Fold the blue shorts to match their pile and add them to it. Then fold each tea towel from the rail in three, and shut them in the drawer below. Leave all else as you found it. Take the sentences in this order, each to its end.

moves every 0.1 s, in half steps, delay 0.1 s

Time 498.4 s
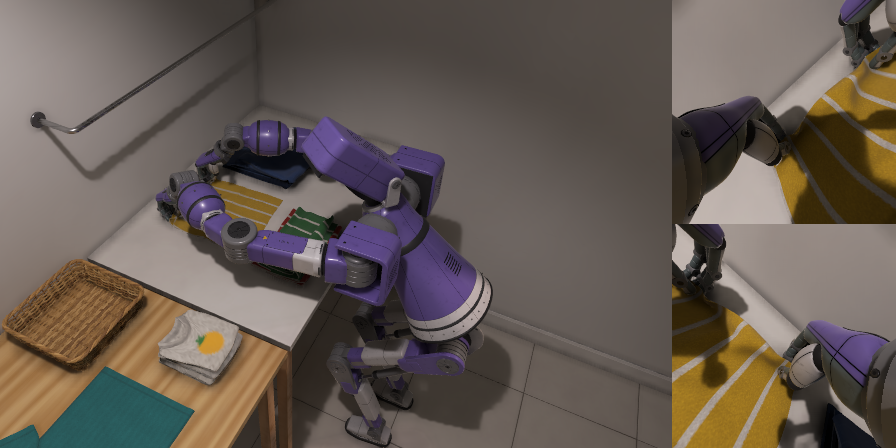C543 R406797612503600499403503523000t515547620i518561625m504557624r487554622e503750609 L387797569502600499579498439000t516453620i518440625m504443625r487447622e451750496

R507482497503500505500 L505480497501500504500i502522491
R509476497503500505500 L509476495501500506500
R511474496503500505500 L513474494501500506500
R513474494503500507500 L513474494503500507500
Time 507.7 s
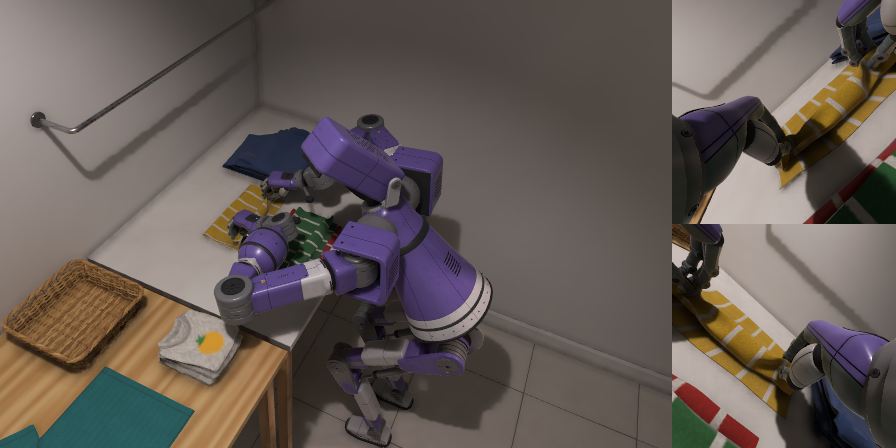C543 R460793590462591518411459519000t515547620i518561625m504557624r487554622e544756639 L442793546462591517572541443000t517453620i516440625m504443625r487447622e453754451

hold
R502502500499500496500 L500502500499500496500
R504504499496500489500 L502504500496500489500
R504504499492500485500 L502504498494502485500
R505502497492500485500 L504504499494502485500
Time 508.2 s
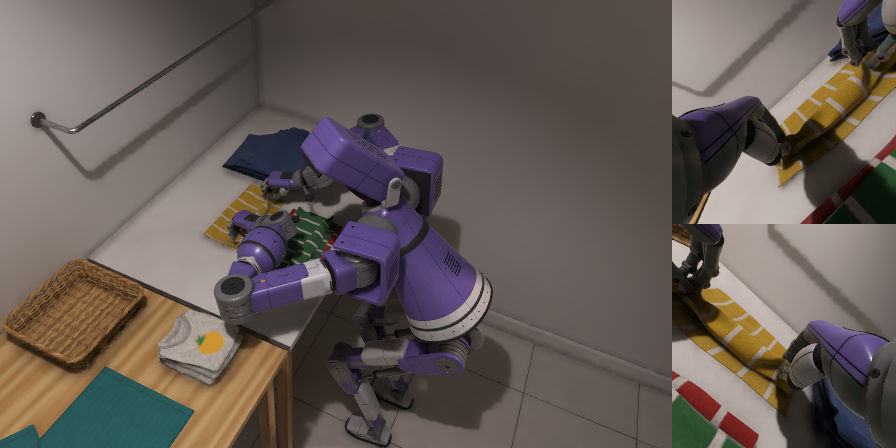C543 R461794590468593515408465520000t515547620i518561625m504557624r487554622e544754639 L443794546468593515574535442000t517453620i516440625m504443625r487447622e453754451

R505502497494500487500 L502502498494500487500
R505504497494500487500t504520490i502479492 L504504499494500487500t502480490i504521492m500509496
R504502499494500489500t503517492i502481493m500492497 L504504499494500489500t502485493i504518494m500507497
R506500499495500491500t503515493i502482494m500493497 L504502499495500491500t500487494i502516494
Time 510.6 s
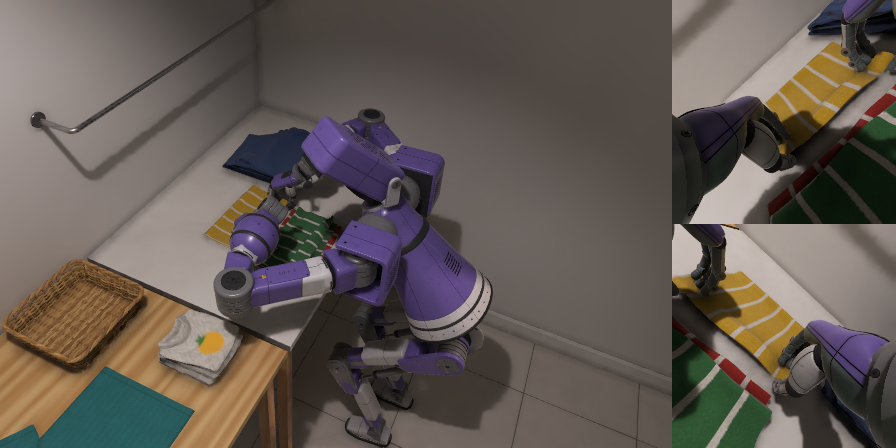C543 R471795585500600500403500523026t515526624i521567625m504567625r487568622e543750639 L451795541501600500579500439025t514473625i521433626m504433625r487432622e453748452

R507486497497500493500e498482500 L505486497497500495500
R504474499t500498500i500503500m500502500r500502500 L500474498m500499500r500499500
R500468500i500501500 L500468498498500498500t500501500i500498500m500498500r500498500
R500468500498500498500t500497500i500502500m500502500r500502500 L500468498t500501500
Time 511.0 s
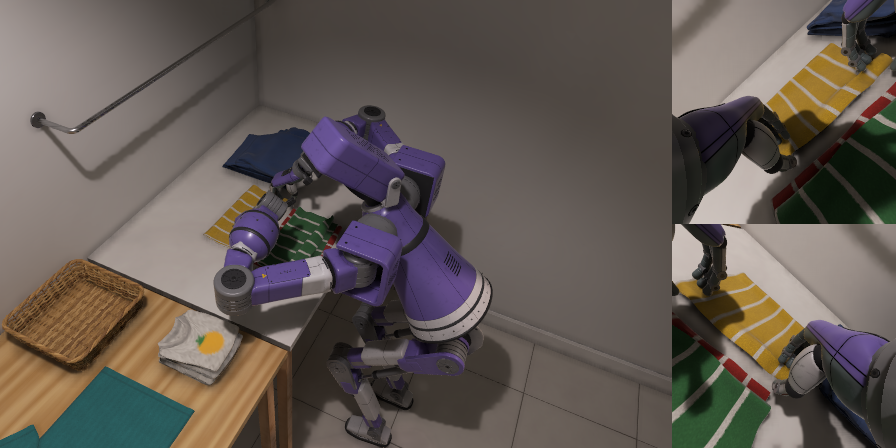C543 R473791584503600498403504523030t515525624i521570625m504569625r487570622e543746639 L452791541504600498579496439029t515475625i521431626m504431625r487431622e453746452

R500468498i500501500 L500468498498500498500t500502500i500498500m500498500r500498500
R502468500498500498500t500498500i500502500m500502500r500502500 L501468496498500498500e502476500
R502470500 L501468496t500502500i500498500m500498500r500498500
R500470500500500498500m500501500 L500470498500500498500
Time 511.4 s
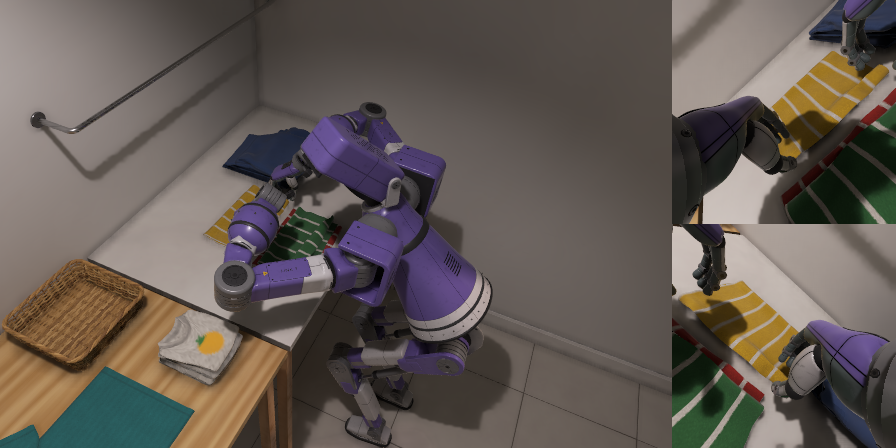C543 R473784584505600497403506523034t514523624i521571625m504571625r487572622e542743639 L452784540505600498579494439033t515477625i521429626m504429625r487429622e453741452

R500480498 L500482498
hold
hold
hold
B496500500
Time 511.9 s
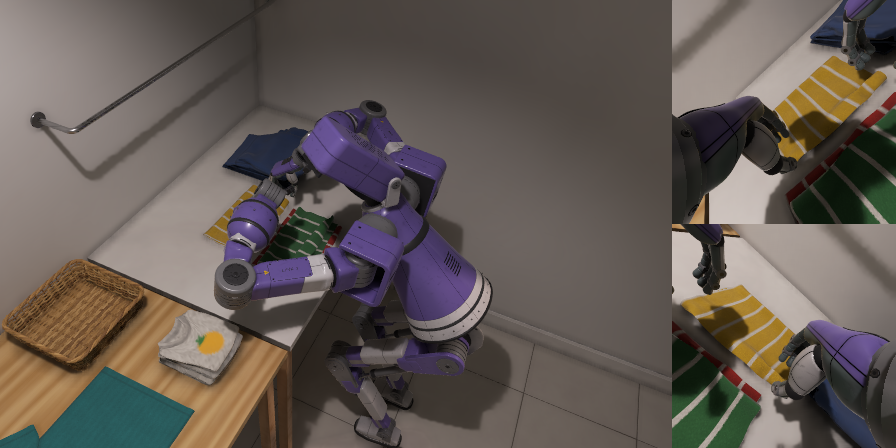C543 R473782584506600497403506523034t514522624i521572625m504572625r487572622e542742638 L452782540506600498579494439034t515478625i521428626m504428625r487428622e453740452

B486501500
B472502500
L504498499500500500500 B458504499
B448505499
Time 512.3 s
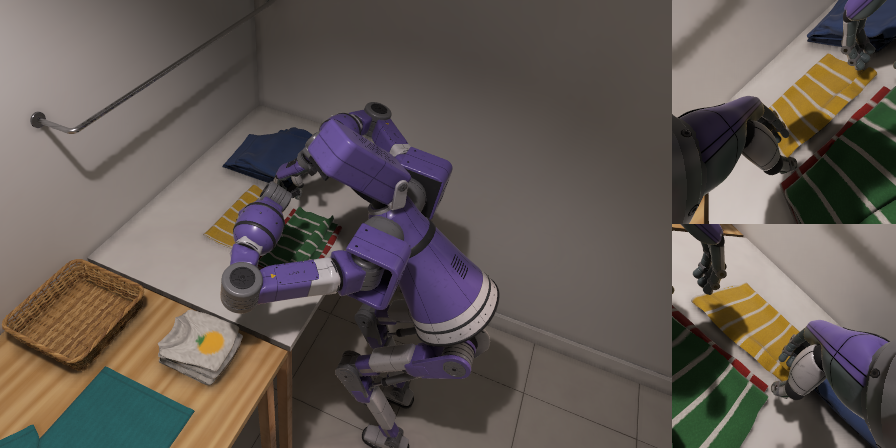C543 R482782579506600497403507523034t514522624i521572625m504572625r487572622e551742633 L461782535506600497579493439035t515478625i521428626m504428625r487428622e462741447

R502498498500500500500 B442505499
R500500500 B441504500
B442504499
L502498498 B449504499
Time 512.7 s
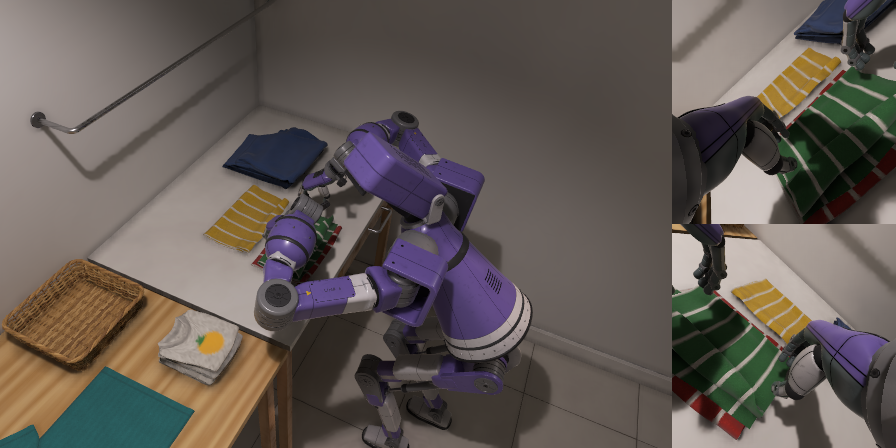C543 R504782567506600497403507523034t514522624i521572625m504572625r487572622e573742621 L483782523506600498579494439035t515478625i521428626m504428625r487428622e484741435

B459504499
B474503500
B489501500
hold
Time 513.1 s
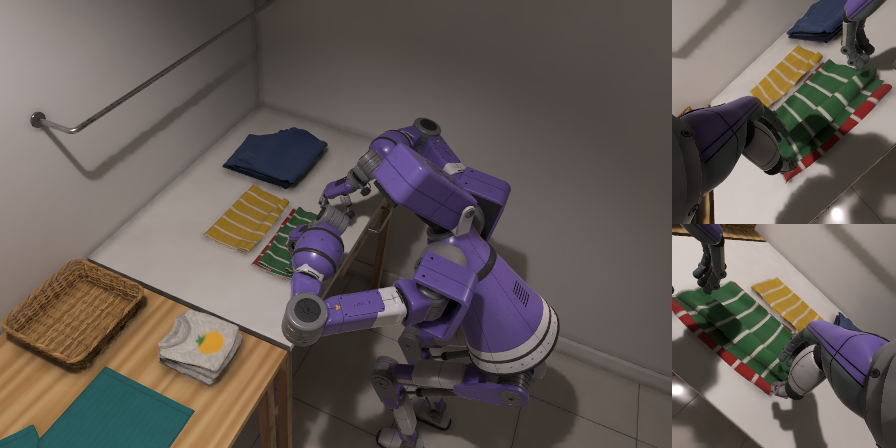C543 R515781560506600497403506523034t514522624i521572625m504572625r487572622e584742614 L495782516506600498579494439035t515478625i521428626m504428625r487428622e495740428

hold
hold
hold
L500500500
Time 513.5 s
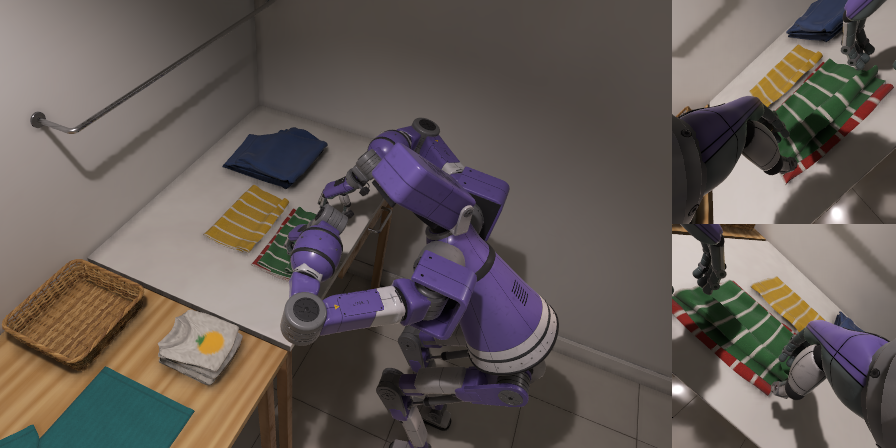C543 R515782561506600497403507523034t514522624i521572625m504572625r487572622e583742615 L494782516506600498579494439035t515478625i521428626m504428625r487428622e494740428

hold
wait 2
R496500497500502498500t501496500i500503500m500503500r500503500 L499500504498498498500t500503500i500497500m500497500r500497500
R492502497499502496500t501497500i500502500 L497502506t500502500i500499500m500499500r500499500
R492504497499502496500t500494500i500505500m500505500r500505500 L497502508498498498500t500506500i500495500m500495500r500495500
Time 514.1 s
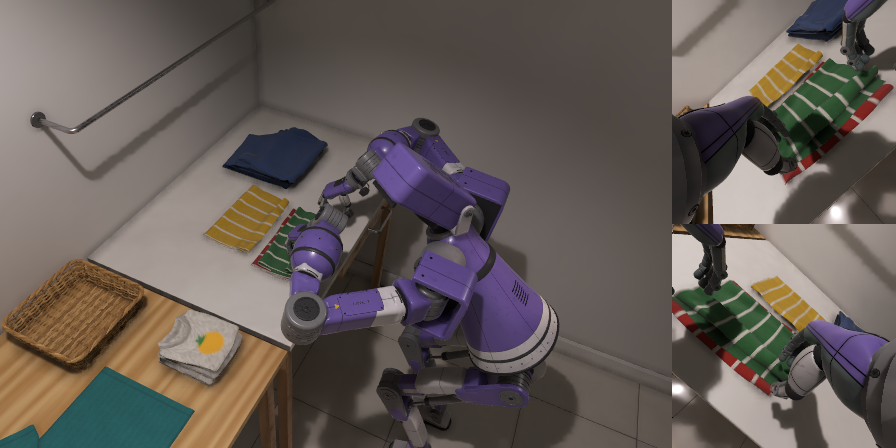C543 R514782560507600497403507524038t515521624i521573625m504573625r487574622e583742614 L494782517507600497579492440037t515479625i521427626m504427625r487426622e494740429

R492504497499502496500t500498500i500502500m500502500r500502500 L497502508499496496500t500502500i500499500m500499500r500499500
R492502497499504496500t500494500i500506500m500506500r500506500 L497502508497496495500t500506500i500494500m500494500r500494500
R492502497499504496500t500498500i500502500m500502500r500502500 L497502508t500501500i500499500m500499500r500499500
R492502497498504498500t500493500i500507500m500506500r500507500 L497502508498498498500t500506500i500494500m500494500r500494500
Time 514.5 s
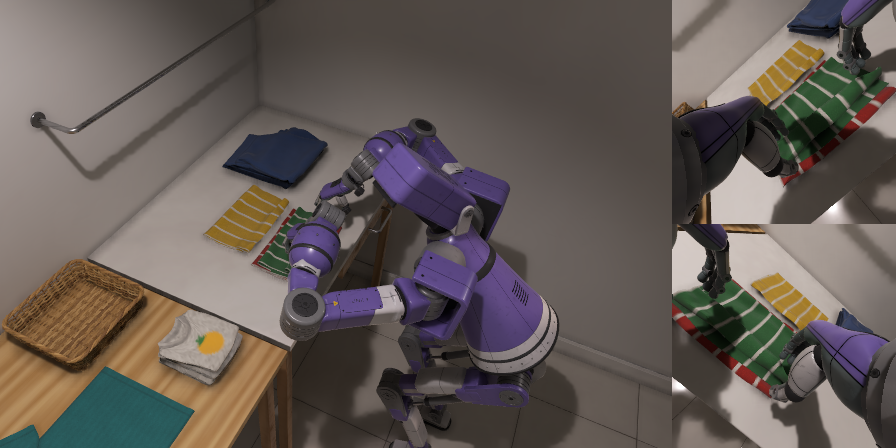C543 R513782559511599496404511526049t515515624i521579626m504579626r487580622e580742613 L493782519510599495580489442047t515484625i521422626m504422625r487421622e493740432

R490502496498502498500t500498500i500502500m500501500r500502500 L497502508499496496500t500501500i500499500m500499500r500499500
R490502496499502496500t500493500i500506500m500506500r500506500 L499504508497496495500t500507500i500494500m500494500r500494500
R492502497499502496500t500498500i500501500m500502500r500501500 L499502506497496495500t500502500i500499500m500499500r500499500
R492502497499504496500t500493500i500506500m500507500r500506500 L497502506t500507500i500494500m500494500r500494500
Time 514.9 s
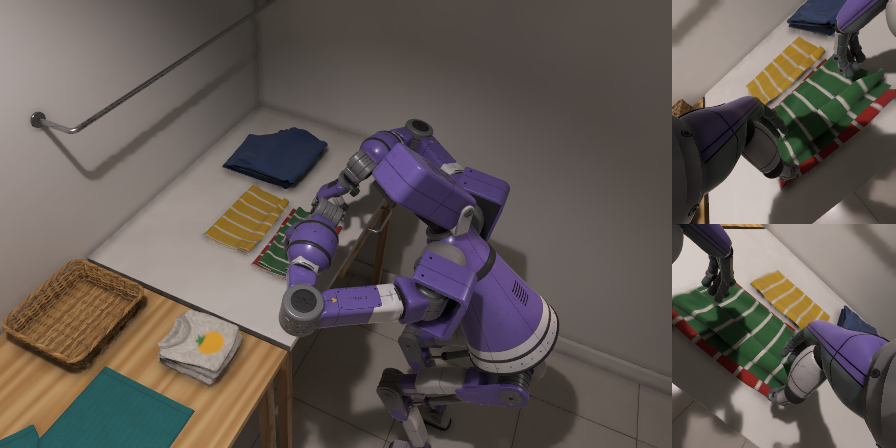C543 R511783559513599494405514528060t515509624i521584626m504584626r487584622e577742612 L493783520513599494582485444057t515489625i521417626m504417625r487417622e492740435

R492504497499504496500t500498500i500502500m500502500r500502500 L497502508498496498500t500502500i500498500m500498500r500498500
R492504497499502496500t500493500i500507500m500507500r500507500 L497502508499496496500t500507500i500493500m500493500r500492500
R492502497499502496500t500498500i500503500m500502500r500503500 L497502508499496496500t500503500i500497500m500497500r501497499
R490502496498504498500t500493500i500507500m500507500r500507500 L497502508498498498500t500508500i500492500m500492500r501492499
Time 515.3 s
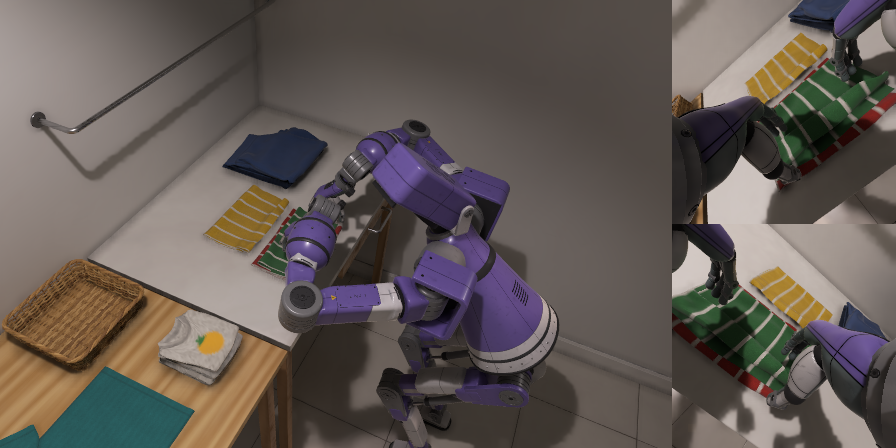C543 R509783558516598493406518530071t515504624i521590626m504590626r487590622e575742611 L492783521516598493583483446068t514495625i521412626m504412625r487411622e492740437

R490502496498504498500t500497500i500503500m500503500r500503500 L497502508496498497500t501504500i500496500m500496500r500496500
R492502497499504496500t500493500i500507500m500507500r500507499 L497502508497496495500t501508500i500492500m500492500r500492500
R492504497499502496500t500494500m500506500 L497504506m500494500r500494500
R494508497 L497510504498498498500
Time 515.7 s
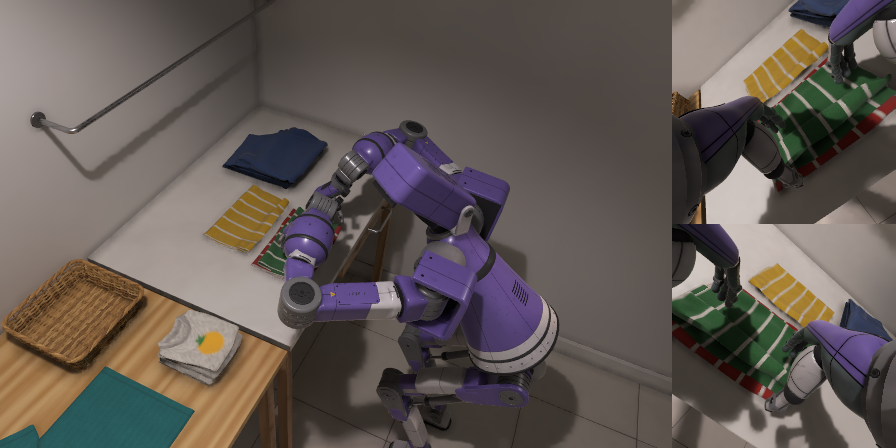C543 R508784557518598491407520532083t515498624i521596626m504595626r487596622e573742610 L492784523518598491583480449082t515502625i521404626m504405626r488404622e491740439

R498514500498500498500 L498514502498500498500
R498518502 L498516502
R498518502498500498500 L498518502500500498500
R498516500 L498518500498500498500
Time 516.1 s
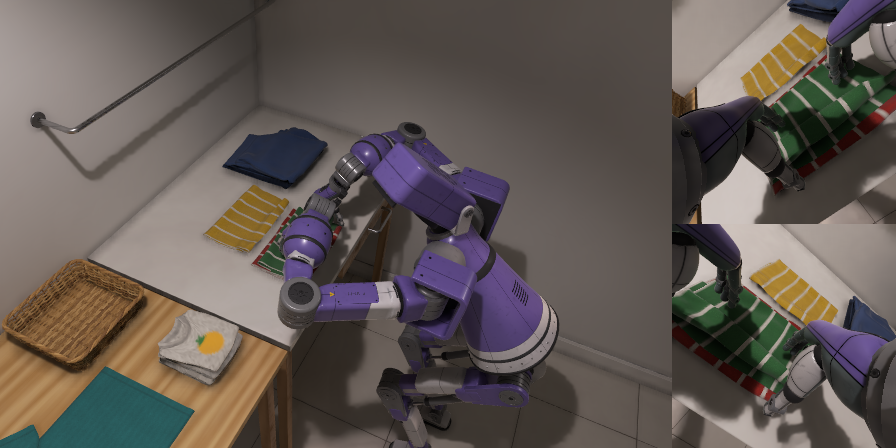C543 R507787557520598491408522532088t515495624i521598626m504599626r487598621e572743609 L491787523520598491583478449087t515504625i521402626m503402625r488401622e491741440

R498516500500500498500 L498516500498500498500
R498518502498500498500 L500518502
R500516502498500498500 L500516500500500498500
R506510499 L505510497
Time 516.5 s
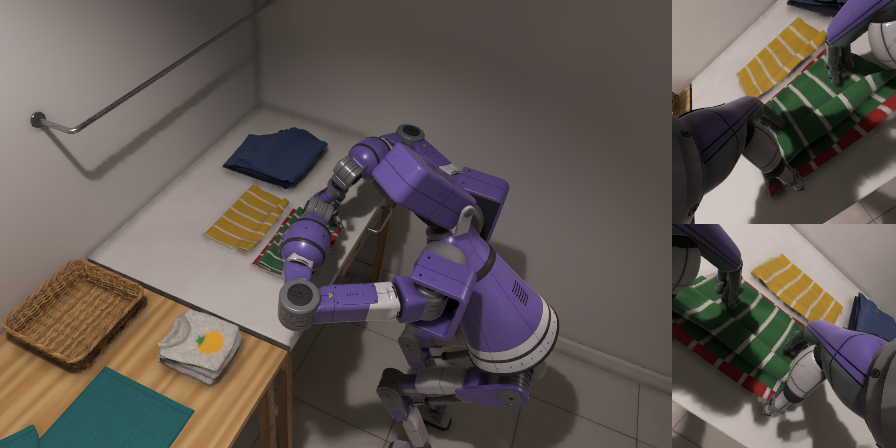C543 R507790557521597490408524532088t515495624i521598626m504599626r487598621e571745609 L491791523521597490583477449087t515504625i521402626m503402625r488401622e491743440

R511504494 L511504494
R515502492 L515500494
R515500492 L515500494
R515500494 L515500494
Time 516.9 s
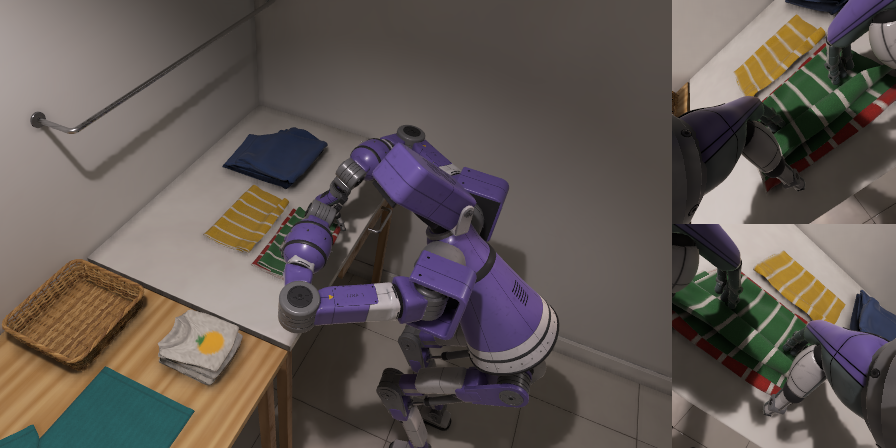C543 R509791556522597490408524532088t515495624i521598626m504599626r487598621e572746610 L493791522522597490583476449087t515504625i521402626m503402625r488401622e491744439

R515500494 L515500492e502492498
R515500492 L515500492
R515500492 L515500492
R515498492 L515498492
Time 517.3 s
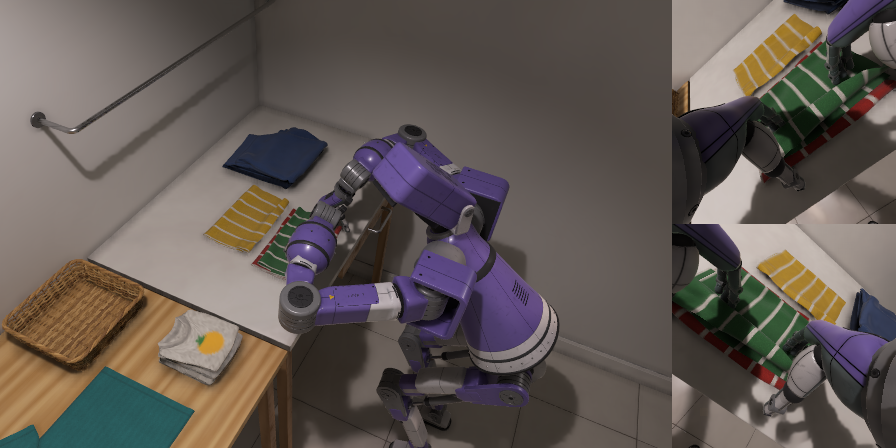C543 R512791554522597490408524531088t515495624i521598626m504599626r487598621e573746610 L497791521521597490583476449087t515504625i521402626m503402625r488401621e491743438

R515492492 L515492492
R517490493502500502500e506486503 L517490493500500502500
R517490493 L517490493
R518490491502500502500 L518490491502500502500
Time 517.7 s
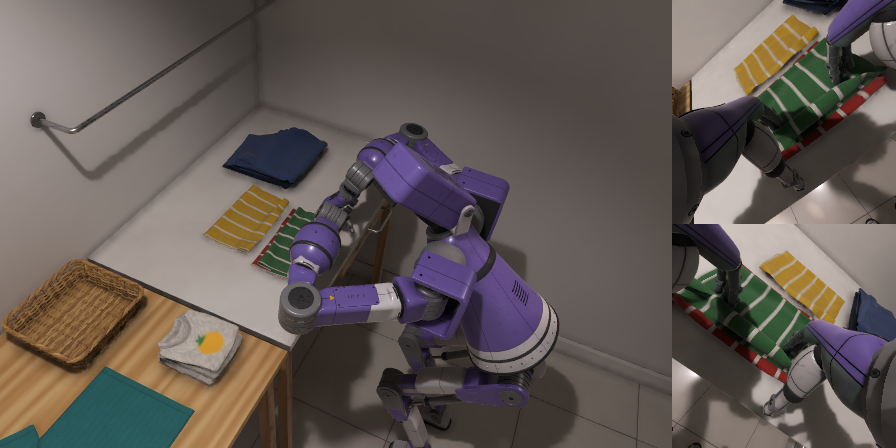C543 R516790553521597490408523532088t515495624i521598626m504599626r487598621e574744611 L500790519520597490583477449087t515504625i521402626m503402625r488401621e492743437

R518490491 L518490491502500502500
R520492491502500502500 L520492491
R520492491 L519494493500500502500
R518496491 L517496493
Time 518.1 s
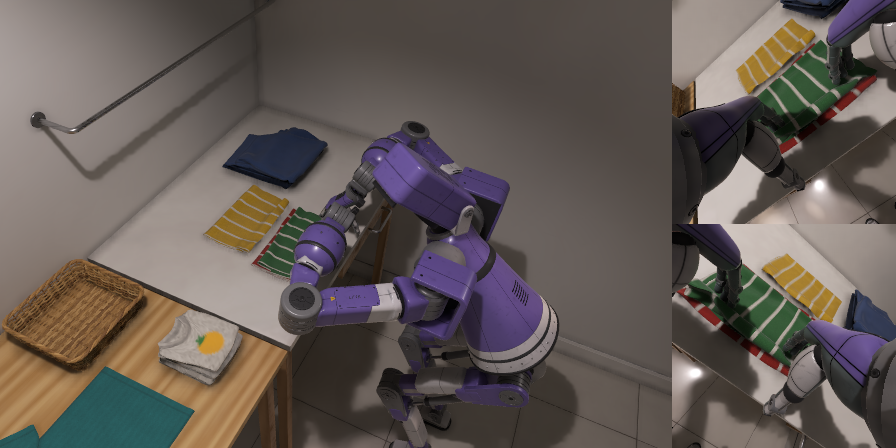C543 R520788551519598491408521532088t515495624i521598626m504599626r487598621e575743611 L504788517519598491583479449087t515504625i521402626m503402625r488401621e492742437

R517500493 L517500493
R517502493 L518502491
R517504493 L518502491
R513506492 L515506492
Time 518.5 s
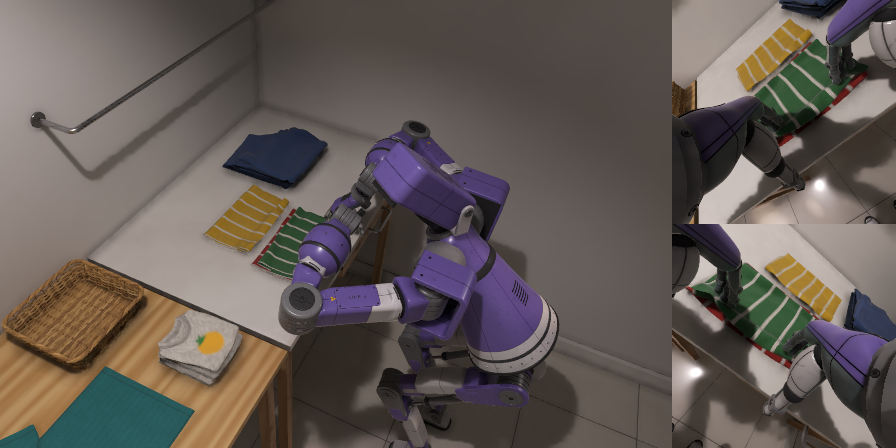C543 R524788549519598491408521532088t515495624i521598626m504599626r487598621e576743611 L508788515518598491583480449087t515504625i521402626m503402625r488401621e492742436

R511508494 L511508496
R509510495 L509510497e500498500
R507510497 L509510497
R504506499
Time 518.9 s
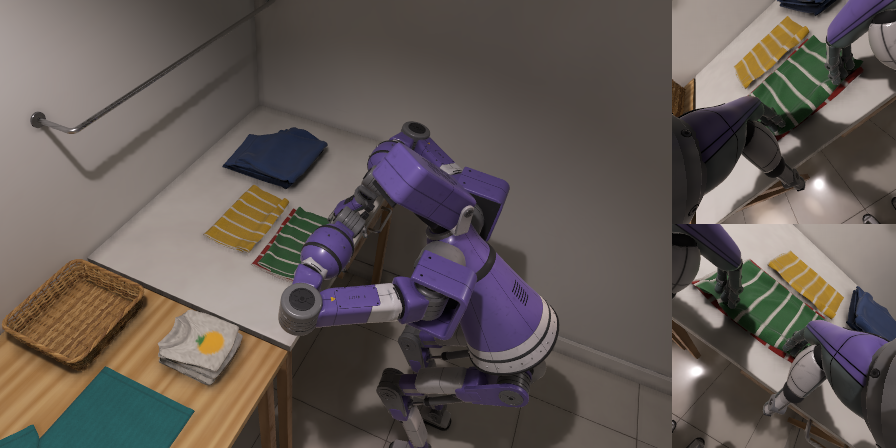C543 R526790548519598491408521532088t515495624i521598626m504599626r487598621e576744611 L510790514519598491583479449087t515504625i521402626m503402625r488401621e492742436

hold
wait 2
L500502500
hold
hold
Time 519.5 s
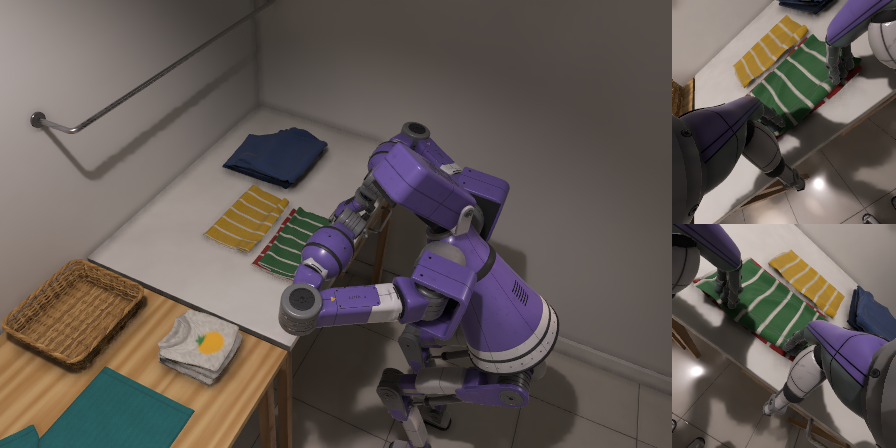C543 R526790548519598491408521532088t515495624i521598626m504599626r487598621e576744611 L510790514519598491583479449087t515504625i521402626m503402625r488401621e492742436

R498502500
hold
R500500500
hold
R500502500
R500506502 L498504500
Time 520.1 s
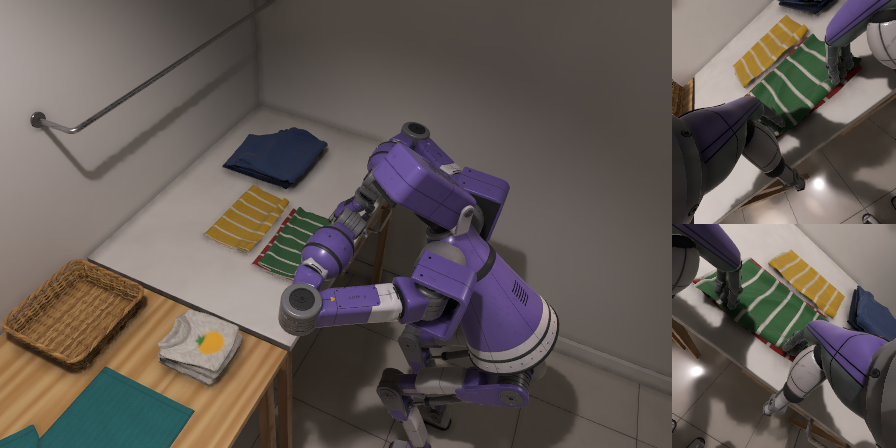C543 R526790548519598491408521532088t515495624i521598626m504599626r487598621e576744611 L510790514519598491583479449087t515504625i521402626m503402625r488401621e492742436

R500508502 L498508500
R500508502 L498510500
R500508500 L498510502
R500508500 L496510501
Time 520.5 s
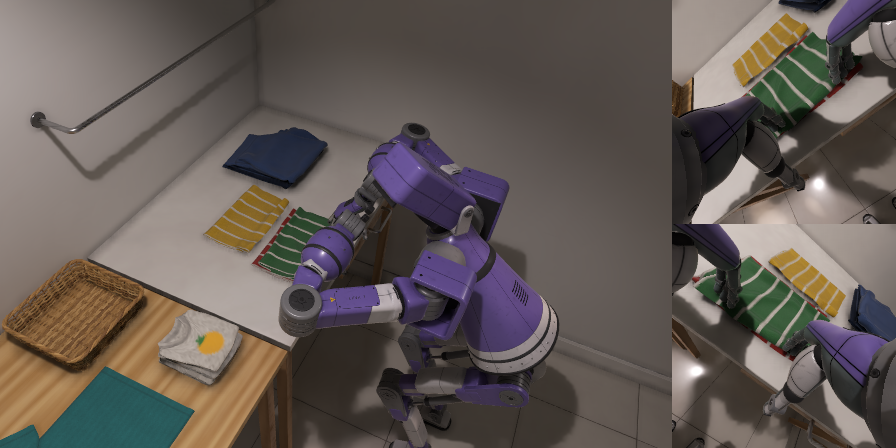C543 R526792548519598491408521532088t515495624i521598626m504599626r487598621e576745612 L510792514519598491583479449087t515504625i521402626m504402625r488401621e492743436

R500508500 L498508500
hold
R500498500500500500500i499499500 L500498500
hold
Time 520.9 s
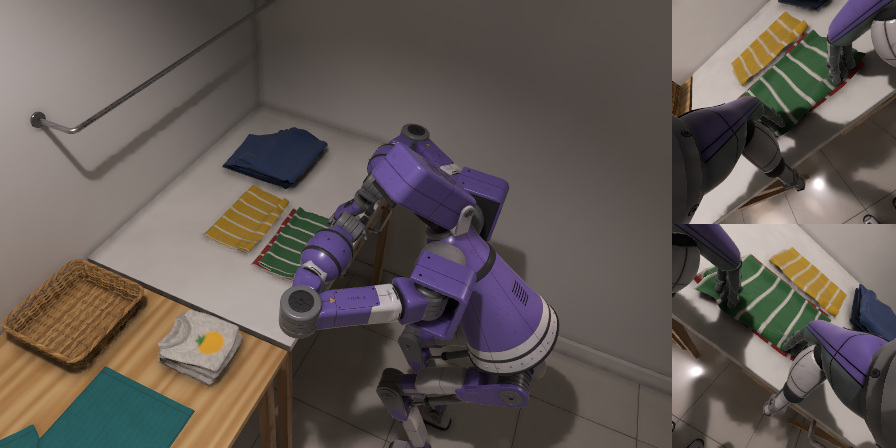C543 R526793548519598491407520532089t515495624i521599625m504599626r487598621e576746612 L510793514519598491583479449087t515504625i521402626m504402625r488401621e492744436

hold
hold
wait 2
R500494502t500501500r501498500 L498494500502500500500t500501500i500499500r500502500
R499486504500500502500t501507501i500497501m500499500r501495500 L496486499502500502500t500495501i499502500m500502500r500505500
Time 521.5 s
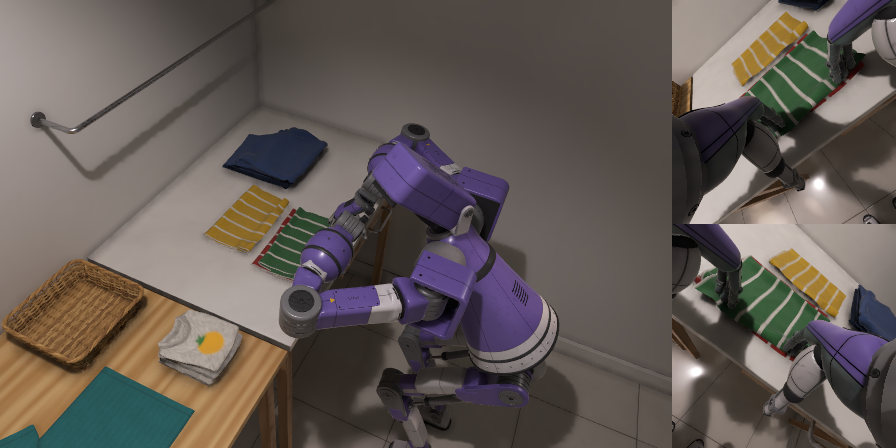C543 R526792548519598491407520532088t515495624i521598625m504599626r487598621e576745612 L509792514519598491583480449087t515504625i521402626m504402625r488401621e492743435

R497478506501500504500t500502500i500498500r500498500 L496478497503498505500t500500499i500501500r500502500
R497474508503500507500t500503501r500497500 L494474497503500505500t500498499i500503499m500505500r500503500
R497472508503502507500t500514501i500492501m500496500 L492470497503500507500t499499499i500503499
R497470508503502507500t500502500i500498500r500496500 L492468499503500507500t499496500i500503500m500505500r500504500
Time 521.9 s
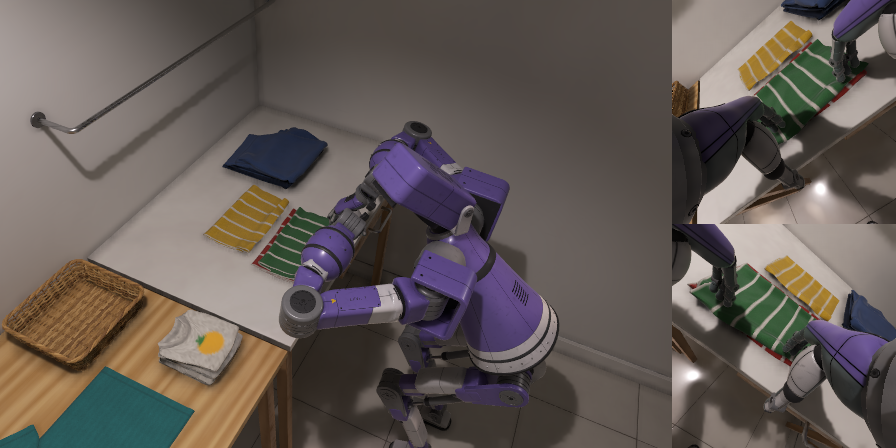C543 R525787550514599493407516533079t515502626i521594626m504597626r488594621e577743612 L508787514515599494584484449081t515502624i521406625m504406625r488406621e493741434

R497470508503500507500i500498500m500496500 L492470499503500507500m500501500
R497470508503500507500t500496499i500500499m500495500r500497500 L492470497t501487501i500507501m500504500r500503500
R497478508t500500499i500498499 L494476497501500504500t500496500i500504500m500502500
R499484506502500502500i500497499 L496482499501500504500t500491500i500504500m500504500
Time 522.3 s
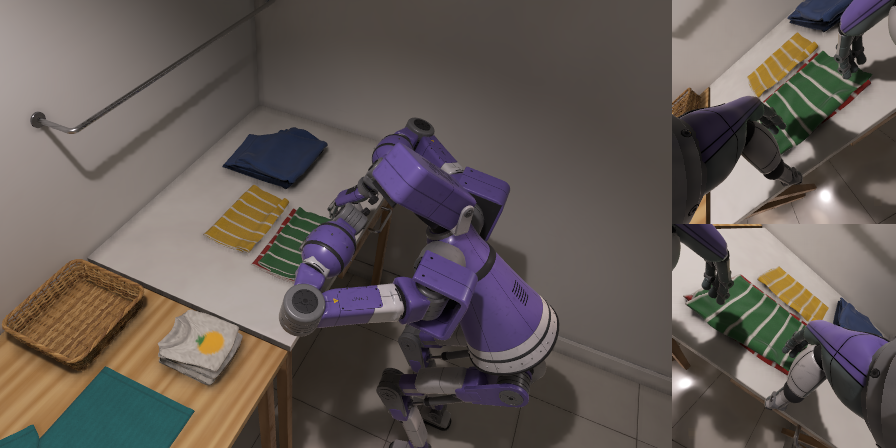C543 R524781551510599495406512533073t515503625i521591625m504591626r488590621e578740612 L507781513511599495585488448067t515493625i521411626m504410625r488409621e493738433

Ri500499500 L498492500t500503499i500498499m500501500
R500496500t500508500i500495500m500496499 Li500499500
Rt500501500i500500501m500499500 Lm500499500
Ri500501500 Lt500502500
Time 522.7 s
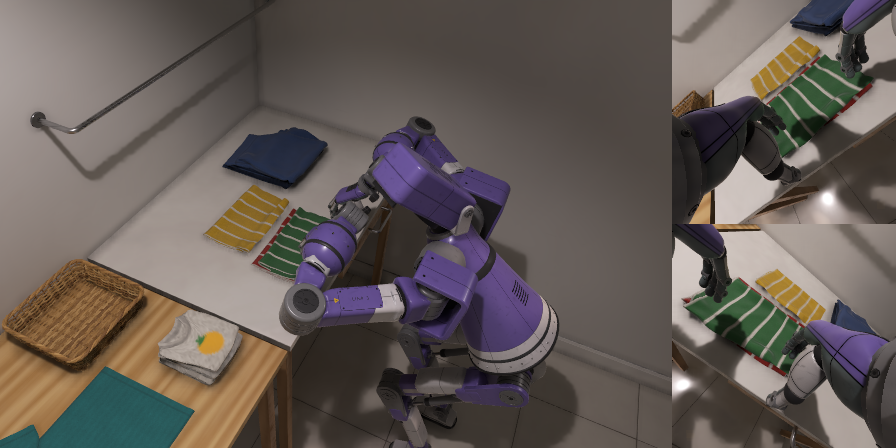C543 R524780552510599495406511533065t515507625i521587625m504588625r488590621e579740612 L506780513510599496585489448069t515495624i521410626m504411625r488409621e493738433

hold
B494498498
B484496493
B472493488
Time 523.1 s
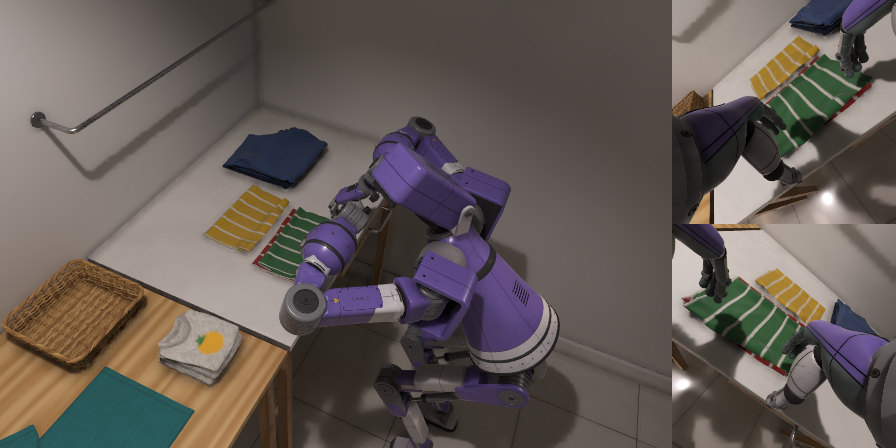C543 R527780552510599495407511534070t515505624i521589625m504589626r488590621e582740612 L509780514510599495584489448070t515496624i521410626m504411625r488409621e496738433

B461490484
B451488481
B444486478
L502498498 B440485476
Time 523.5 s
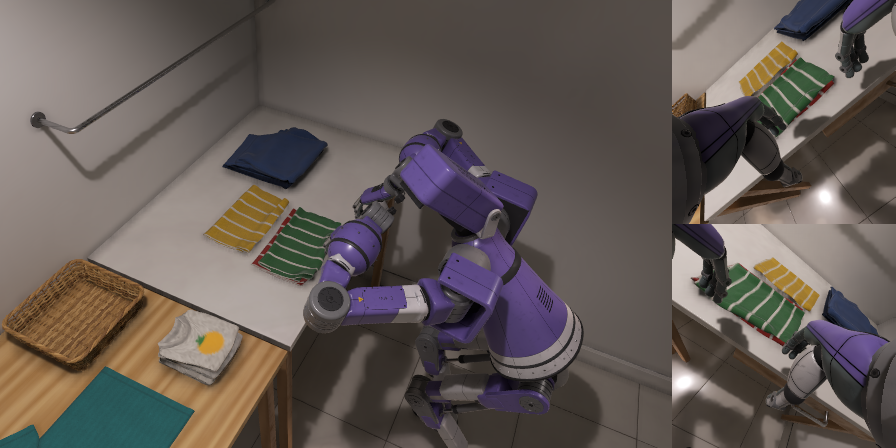C543 R547780552510599494408511538070t515505624i521590625m504589626r488590621e601740610 L527780515510599495582489444070t515496624i521410626m504411625r488409621e507738435

B438485475
B435485473
B435485473
B440485475
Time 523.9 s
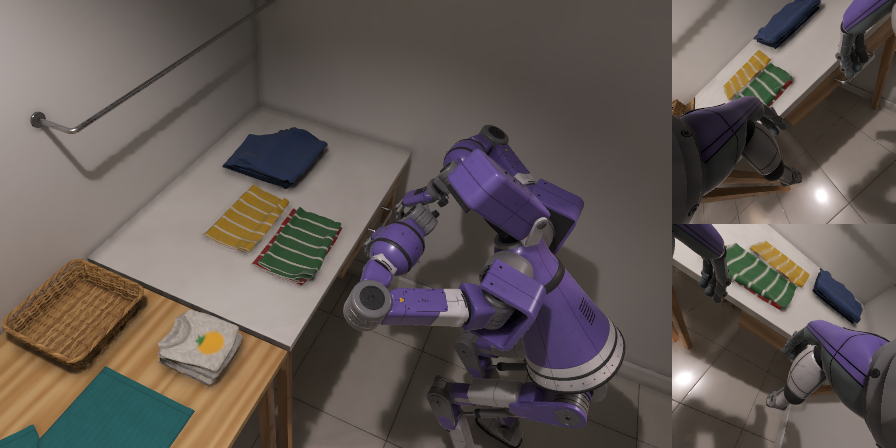C543 R579780551509599494411511545070t515504624i521590625m504589626r488590621e636740605 L556780515509599494577489438070t515496624i521410626m504411625r488409621e530738437

B447487479
B454489482
B464491485
B475493489
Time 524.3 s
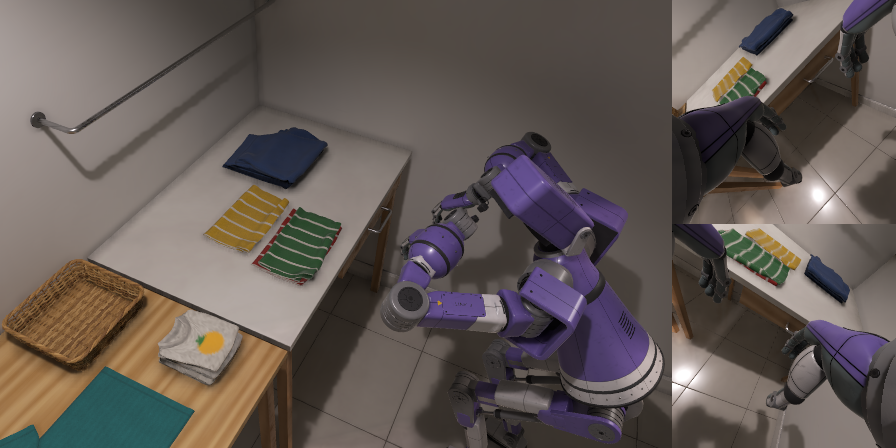C543 R606780547508599493414511550070t515504624i521590625m504589626r488590621e668740597 L581780513509599494573489433070t515496624i521410626m504411625r488409621e551738437

B486496494
hold
hold
hold
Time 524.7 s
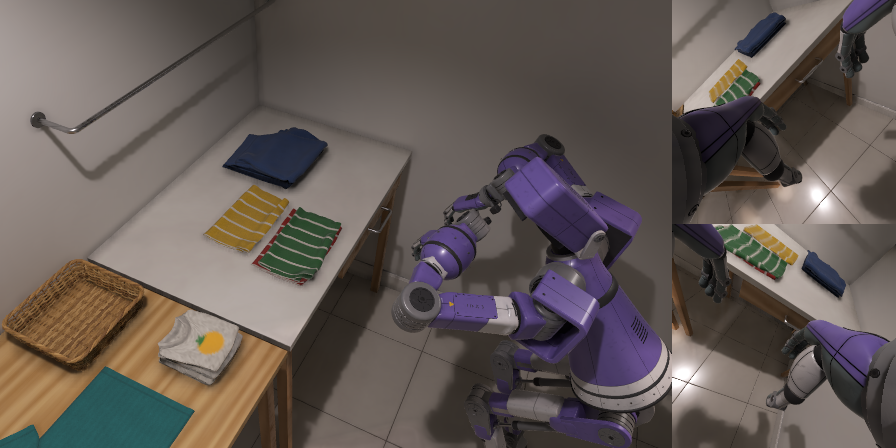C543 R612780547508599493415511552070t515504624i521590625m504589626r488590621e677740595 L586780513509599494572489432070t515496624i521410626m504411625r488409621e557738437

hold
hold
hold
hold
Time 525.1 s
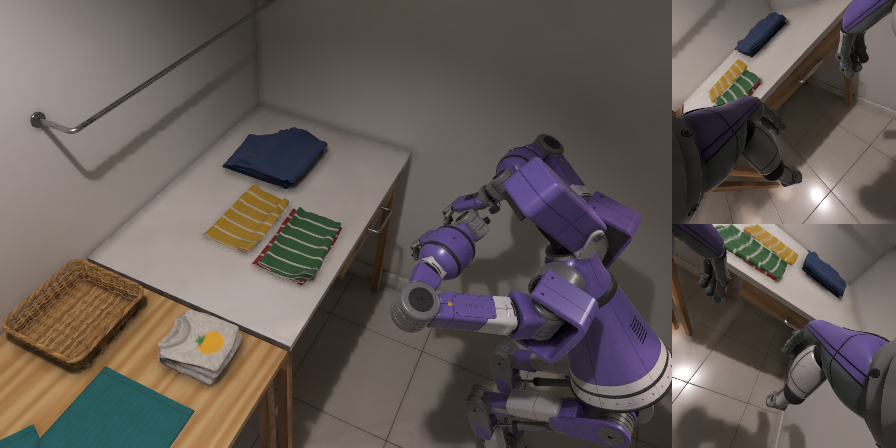C543 R612780547509599493415511552070t515504624i521590625m504589626r488590621e677740595 L586780513509599494572489432070t515496624i521410626m504411625r488409621e557738437

R497504504502500502500i500499500
R493506507503500507500r500499500
R488510512505498509500t500505500i500497500m500499499
R483514518506498511500t500502500i500498500m500498500r500498500
R479520521510498516500t500504500i500498500
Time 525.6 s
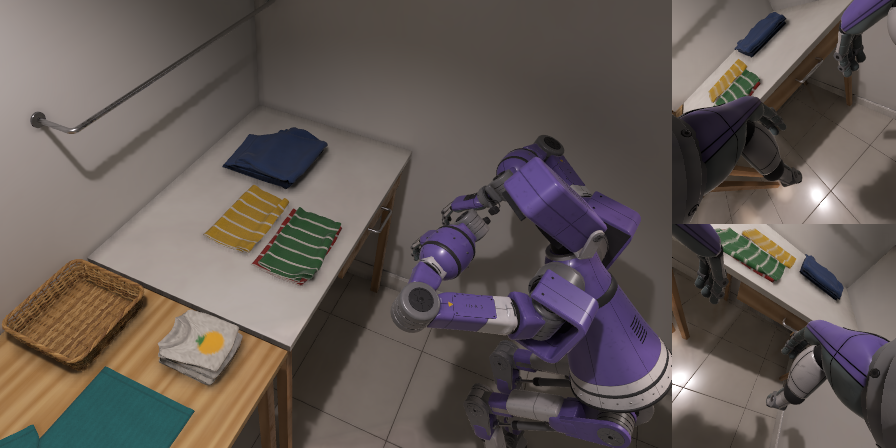C543 R610781549504600496414506551066t515507624i521587625m504588625r488589621e679742595 L586780513509599494572489432070t515496624i521410626m504411625r488409621e557738437

R476522525511498520500t500508500i500494500m500497500r500498500
R476524527511498520500t500501500i500499500m500499500
R475524529511498520500t500505500i500496500m500497500r500498500
R473524528511498522500t500497500i500501500m500499500
